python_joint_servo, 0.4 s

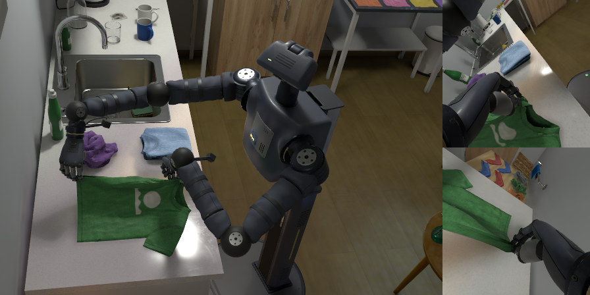R joints 78 21 -60 39 93 -75 -55, 712 -172 121, -1 -1 -100, 41 91 -1, 0, tips 16 47 121, 21 59 126, 5 56 125, -12 52 122, -27 54 110. L joints 61 19 -66 110 80 -76 -18, 388 -69 107, 0 0 -100, 16 99 0, 0, tips 16 -45 122, 21 -59 126, 3 -56 125, -12 -52 122, -28 -54 109. Torso joints 754. Base. Camera 917 1126 1434, -37 -65 -66, -91 41 11
right.servo_j([1.364, 0.370, -1.051, 0.687, 1.616, -1.304, -0.953])
right.gripper.move(0.000)
right.move_thumb(0.016, 0.047, 0.121)
right.move_index(0.021, 0.059, 0.126)
right.move_middle(0.005, 0.056, 0.125)
right.move_ring(-0.012, 0.052, 0.122)
right.move_little(-0.027, 0.054, 0.110)
left.servo_j([1.072, 0.339, -1.149, 1.912, 1.390, -1.318, -0.320])
left.gripper.move(0.000)
left.move_thumb(0.016, -0.045, 0.122)
left.move_index(0.021, -0.059, 0.126)
left.move_middle(0.003, -0.056, 0.125)
left.move_ring(-0.012, -0.052, 0.122)
left.move_little(-0.028, -0.054, 0.109)
torso.move(0.754)
base.move(0.000, 0.000, 0.000)

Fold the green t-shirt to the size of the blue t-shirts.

right.servo_j([1.454, 0.381, -1.082, 0.699, 1.653, -1.365, -0.903])
right.move_thumb(0.021, 0.081, 0.099)
right.move_index(0.020, 0.033, 0.114)
right.move_middle(0.005, 0.045, 0.120)
right.move_ring(-0.012, 0.051, 0.122)
right.move_little(-0.027, 0.053, 0.110)
left.servo_j([1.152, 0.289, -1.111, 1.911, 1.444, -1.379, -0.247])
left.move_thumb(0.021, -0.080, 0.100)
left.move_index(0.019, -0.032, 0.114)
left.move_middle(0.004, -0.044, 0.120)
left.move_ring(-0.012, -0.051, 0.122)
left.move_little(-0.028, -0.053, 0.109)
base.move(0.000, 0.000, -0.001)
